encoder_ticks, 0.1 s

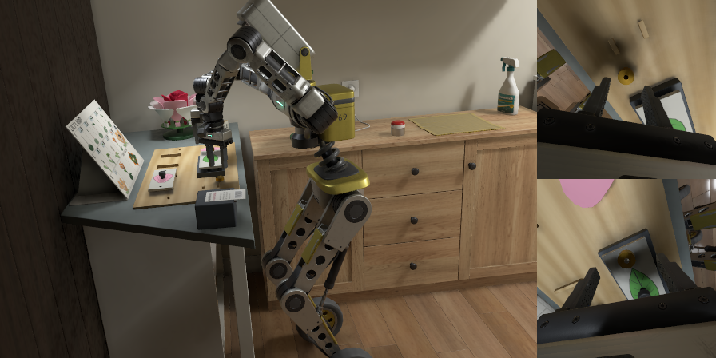R joints 120 68 -114 129 -79 87 167, 335 -260 93, 0 0 -100, -94 34 0, 84. L joints 141 -8 -135 108 -33 43 108, 338 -23 71, 0 0 -100, 66 -75 0, 47. Torso joints 355. Base. Camera 534 1754 645, -19 -92 -34, -97 23 -7
3417,2824,747,3511,1148,3033,3953,84,3654,1956,518,3271,1677,2541,3271,47,355,0,0,2048

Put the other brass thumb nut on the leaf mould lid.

3480,2823,770,3491,1216,3089,3859,110,3635,1948,511,3272,1659,2524,3337,47,355,0,0,2048
